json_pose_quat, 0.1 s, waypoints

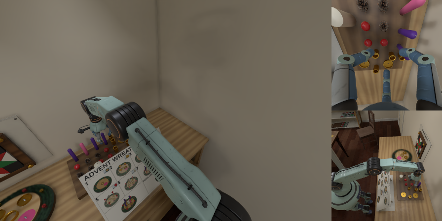R 693 48 169, 8 4 -100, 84 -54 5, 65, tips 0 -40 147, 35 20 147, -36 20 147. Base. Camera 31 147 782, 56 -57 -60, -71 -70 0
{"arm": {"position": [0.693, 0.048, 0.169], "rotation": [0.003, 0.876, 0.481, 0.045], "gripper": 0.065, "thumb": [0.000, -0.040, 0.147], "index": [0.035, 0.020, 0.147], "middle": [-0.036, 0.020, 0.147]}, "base": [0.000, 0.000, 0.000]}

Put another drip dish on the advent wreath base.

{"arm": {"position": [0.692, 0.049, 0.169], "rotation": [0.005, 0.874, 0.484, 0.041], "gripper": 0.066, "thumb": [0.000, -0.041, 0.147], "index": [0.035, 0.021, 0.147], "middle": [-0.035, 0.020, 0.147]}, "base": [-0.001, -0.010, 0.000]}
